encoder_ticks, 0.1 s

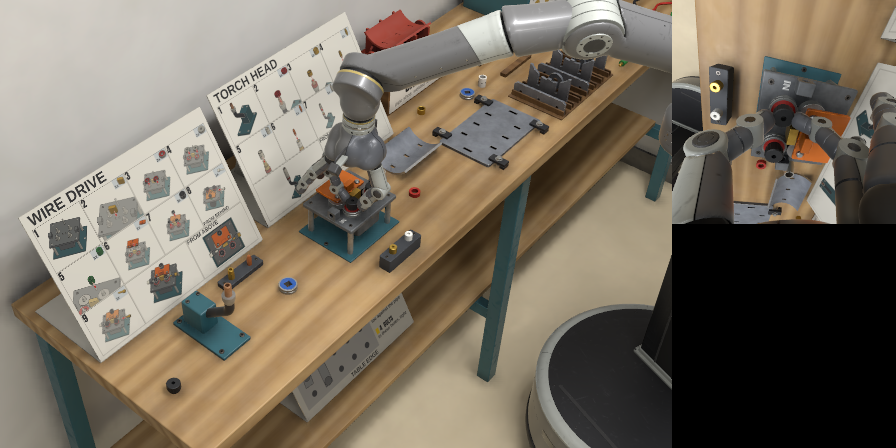R joints 12 60 -23 58 0 75 6, 729 -288 979, 2 -4 -100, 51 -86 4, 18, tips 0 -22 175, 30 102 174, 0 19 177, -30 95 176. Torso joints 837. Base. Camera 1447 956 2221, -35 -65 -68, -88 48 0
2180,2734,1785,2706,2042,2901,2114,18,0,-22,175,30,102,174,0,19,177,-30,95,176,837,0,0,2048

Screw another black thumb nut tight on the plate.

2179,2736,1786,2700,2043,2903,2114,3,0,-18,173,30,101,174,0,11,174,-30,96,176,837,0,0,2048
